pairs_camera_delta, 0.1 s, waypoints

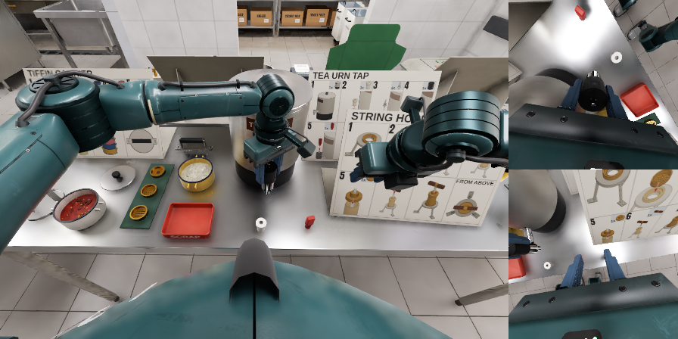R 232 15 442, 0 30 95, 100 1 0, 38. L 35 11 534, 1 67 74, -81 44 -39, 41. Base. Head 0 48. Camera 561, 0 -67 -74

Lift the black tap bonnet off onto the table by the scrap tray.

R: position x=+0 y=+0 z=+0 | L: position x=+0 y=+0 z=+0 rotation rx=+0.0 ry=+0.7 rz=+1.0 grip=-8 | base forward=-1 left=+1 turn_left=+0.0 | head pan=+0.1 tilt=-1.0
